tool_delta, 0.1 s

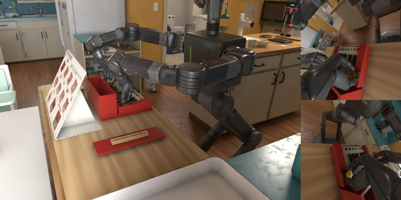R -222 463 1220, -13 99 -9, 92 9 -38, 16, tips 11 30 123, 23 62 125, 6 61 123, -10 40 63, -21 39 57. L -115 463 1008, -16 99 -4, -28 -9 -96, 21, tips 15 -29 124, 24 -64 126, 6 -65 125, -10 -40 66, -21 -39 60. Base. Camera 1416, 0 42 91, 100 -1 0

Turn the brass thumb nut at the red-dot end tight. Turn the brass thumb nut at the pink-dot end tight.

R500502498507503547485t510537483i498482493m500486494r500500498l501501498 L500501499506496548481t504462482i497517493m499520491r500500497l501500497 B500500500
